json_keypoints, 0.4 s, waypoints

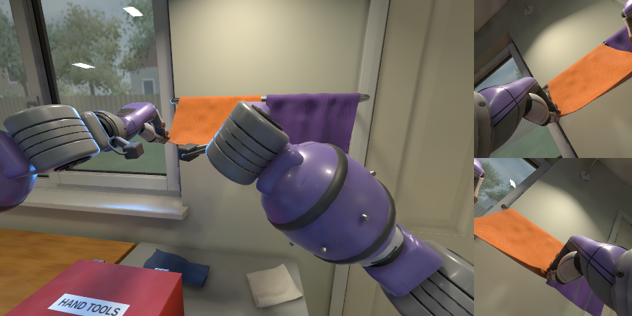R 584 47 1350, 84 1 -54, 54 0 84, 0, tips 15 41 125, 20 51 126, 4 49 126, -13 46 121. L 585 258 1351, 84 0 -54, -54 1 -84, 0, tips 15 -41 125, 23 -49 125, 4 -49 126, -12 -47 122. Base. Head 8 12. Camera 169 13 1392, 97 14 -21, 14 -99 0
{"right": {"points": [483.3, 45.8, 1414.9, 579.1, 46.8, 1342.0, 589.8, 46.8, 1358.8], "thumb": [14.8, 40.8, 124.7], "index": [19.7, 50.6, 125.6], "middle": [3.8, 49.4, 126.3], "ring": [-12.7, 46.5, 121.1]}, "left": {"points": [483.9, 257.5, 1415.9, 579.7, 258.1, 1342.9, 590.5, 258.0, 1359.8], "thumb": [14.5, -41.0, 124.9], "index": [22.8, -48.6, 125.2], "middle": [4.0, -48.8, 125.6], "ring": [-12.4, -46.9, 122.0]}, "base": [0.0, 0.0, 0.000], "head": [0.141, 0.208]}

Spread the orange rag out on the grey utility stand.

{"right": {"points": [484.6, 47.0, 1419.4, 577.4, 46.5, 1342.6, 588.8, 46.4, 1359.1], "thumb": [17.2, 61.5, 116.5], "index": [19.4, 36.3, 119.9], "middle": [4.7, 42.8, 122.9]}, "left": {"points": [485.8, 257.7, 1420.0, 578.3, 257.9, 1342.9, 589.9, 257.8, 1359.4], "thumb": [16.9, -61.4, 116.9], "index": [19.7, -36.6, 120.1], "middle": [4.5, -43.0, 122.5]}, "head": [0.140, 0.210]}
